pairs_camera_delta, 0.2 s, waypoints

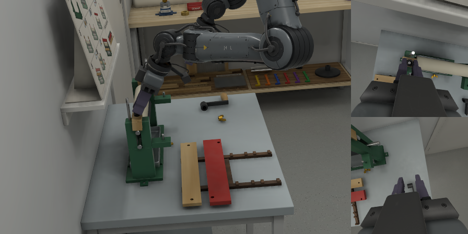R 50 -208 1957, -39 82 41, -1 -45 89, 32. L -104 -27 1532, -42 82 40, -1 -44 90, 17. Base. Camera 1648, -9 -89 -45

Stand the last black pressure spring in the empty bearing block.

R: position x=+1 y=+0 z=+0 | L: position x=+2 y=+0 z=+1 rotation rx=+0.0 ry=+0.2 rz=-0.3 grip=+15 | base forward=+0 left=+0 turn_left=+0.0
